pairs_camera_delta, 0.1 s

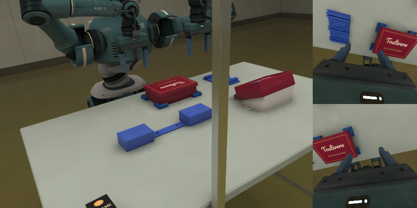R -81 -144 1035, 8 91 41, -86 27 -43, 80. L 183 -232 1171, 9 91 41, -85 28 -44, 80. Base. Camera 469, -8 -90 -42

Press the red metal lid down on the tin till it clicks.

done
